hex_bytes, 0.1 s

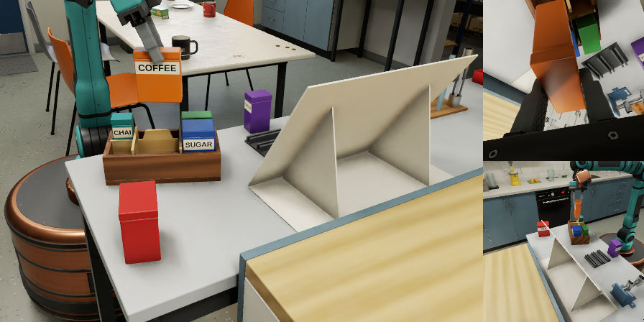R -148 227 801, 38 92 2, -5 0 100, 34. Base. Camera 1334, 2 49 87, 100 -3 0

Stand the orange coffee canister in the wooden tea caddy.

84486885A7F07FF7E5FFF800800800
